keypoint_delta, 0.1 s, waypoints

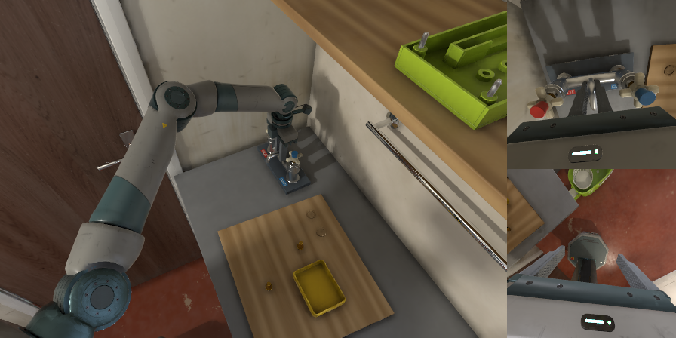R -136 628 -161, 0 100 0, -36 0 -93, 128. L 56 884 735, 0 100 0, 42 0 -91, 18. Camera 956, -4 79 61, 100 5 0

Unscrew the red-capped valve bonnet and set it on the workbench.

R500500501 L502492498493500516508500485
